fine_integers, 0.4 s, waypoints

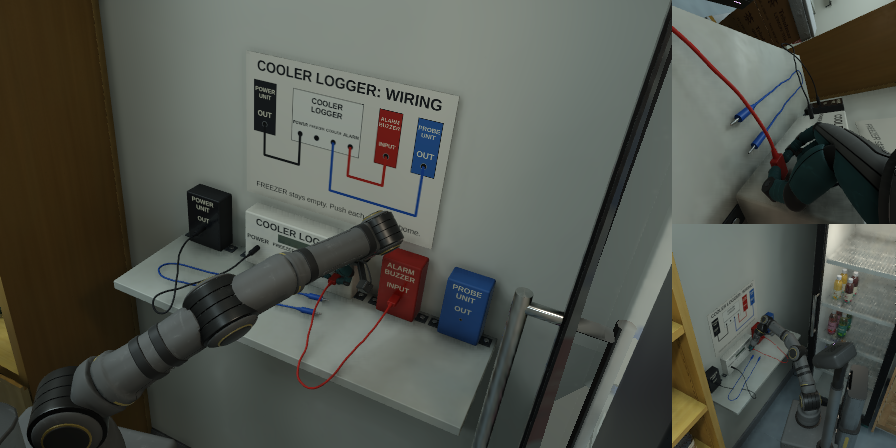R 500 -295 48, 43 -9 -90, 16 99 -3, 6, tips 20 26 91, 15 50 92, 6 38 52. Base. Camera -459 -454 746, 85 15 -51, 21 -97 7
50034,-29490,4750,2013,26797,-845,551,1961,2588,9094,1520,5026,9153,572,3772,5245,0,0,0

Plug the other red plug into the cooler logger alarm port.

49847,-29354,4534,2005,26799,-822,764,1961,2483,9093,1523,5222,9148,574,3753,5305,13,-2,0
